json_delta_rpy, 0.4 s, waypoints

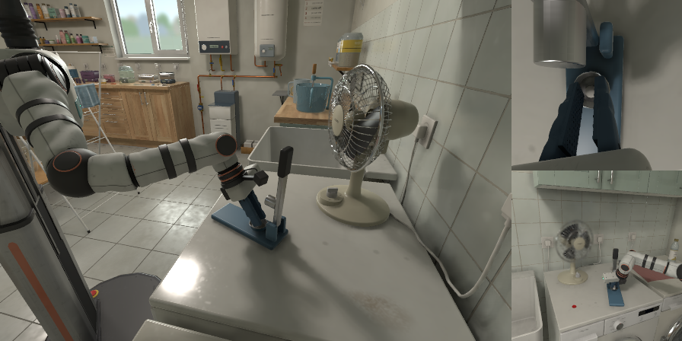R 449 -465 44, 29 -38 -88, -80 -60 0, 19. Camera 193 -877 421, 47 77 -44, 85 -52 0

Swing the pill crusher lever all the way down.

{"arm": {"position": {"x": -0.6, "y": 7.3, "z": 59.7}, "rotation": {"roll": 1.6, "pitch": -0.3, "yaw": -0.4}, "grip": 0.16}}
